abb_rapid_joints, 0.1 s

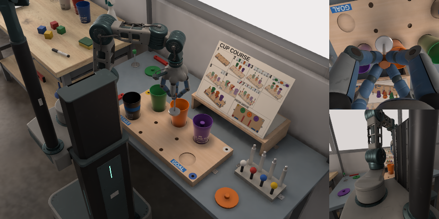R joints 114 29 0 101 1 79 -92, -267 -344 249, 0 0 -100, 62 -79 0, 16, tips 0 -17 156, 17 0 156, 0 18 156, -18 0 156. Torso joints 594. Base. Camera -1118 446 1226, 56 -48 -68, -65 -76 0
MoveAbsJ [114.1,29.1,-0.1,101.1,0.6,79.0,-91.8], vmax, fine, tool0;
g_MoveTo 16.3;
Set_thumb [0.0,-16.9,155.9];
Set_index [17.5,0.0,156.2];
Set_middle [0.0,18.4,156.4];
Set_ring [-17.7,0.0,155.9];
Set_torso [593.9];
Set_base [0.0,0.0,0.0];

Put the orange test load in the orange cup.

MoveAbsJ [114.2,29.1,-0.1,101.0,0.4,79.1,-91.7], vmax, fine, tool0;
g_MoveTo 1.9;
Set_thumb [0.0,-6.8,151.0];
Set_index [0.5,2.0,147.2];
Set_middle [0.0,-1.6,144.4];
Set_ring [-1.7,2.0,146.9];
Set_base [32.3,0.0,-0.1];
